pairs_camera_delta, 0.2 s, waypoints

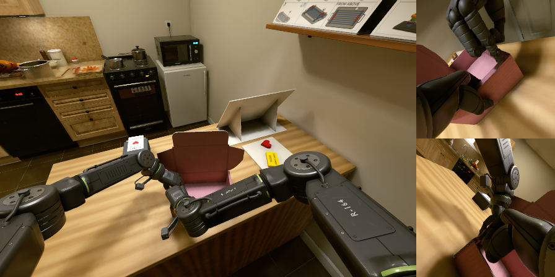R -127 230 604, -18 56 81, -51 -75 41, 0, tips 18 37 67, 14 41 105, 6 37 62, -8 34 55, -19 33 50. L -138 226 693, 0 78 63, -100 -3 4, 3, tips 14 -33 104, 19 -49 105, 5 -48 103, -10 -47 100, -23 -46 91. Base. Head -4 39. Camera 1485, 0 -78 -63

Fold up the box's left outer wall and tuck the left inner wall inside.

R: position x=+0 y=+6 z=+7 rotation rx=-0.5 ry=+0.3 rz=-0.2 thumb thumb_x=+0 thumb_y=+0 thumb_z=+0 index index_x=-1 index_y=+0 index_z=+0 middle middle_x=+0 middle_y=+0 middle_z=+0 ring ring_x=+0 ring_y=+0 ring_z=+0 little little_x=+0 little_y=+0 little_z=+1 | L: position x=+0 y=+3 z=+2 rotation rx=-0.2 ry=+0.0 rz=+0.0 grip=-3 thumb thumb_x=+1 thumb_y=-30 thumb_z=-17 index index_x=-2 index_y=+19 index_z=-9 middle middle_x=+0 middle_y=+12 middle_z=-7 ring ring_x=+0 ring_y=+3 ring_z=-1 little little_x=+0 little_y=+0 little_z=+0 | base forward=+0 left=+0 turn_left=+0.0
